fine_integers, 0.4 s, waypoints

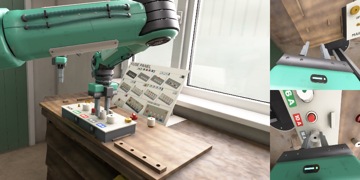R 516 -128 869, 0 0 -100, 100 -1 0, 33. L 526 262 937, -1 0 -100, -50 -87 0, 40. Base. Camera 40 -778 1145, 69 69 -21, 71 -70 8
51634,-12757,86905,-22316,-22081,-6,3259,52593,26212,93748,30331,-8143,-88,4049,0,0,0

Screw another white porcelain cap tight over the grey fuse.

51668,-12834,86973,-20886,-23433,20,4259,52604,26149,93755,30331,-8142,-90,4049,12,1,5
